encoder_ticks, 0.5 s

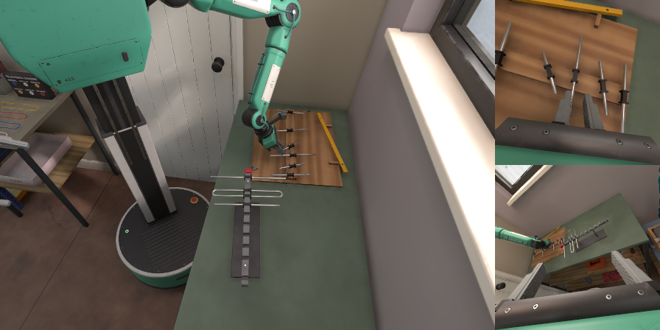R joints -16 37 23 142 -86 78 -10, 363 -234 471, 33 82 -47, 74 -53 -41, 110. L joints 7 71 -72 108 1 -66 -41, 294 533 75, 28 51 -81, 88 -47 1, 19. Torso joints 929. Base. Camera 911 -9 908, -56 34 -76, 51 86 1
1865,2467,2312,3665,1071,2939,1930,110,2124,2860,1224,3272,2060,1295,1584,19,929,0,0,2048

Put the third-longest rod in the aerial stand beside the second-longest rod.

1865,2466,2312,3665,1071,2939,1930,110,2118,2861,1222,3256,2052,1313,1592,19,929,0,0,2048
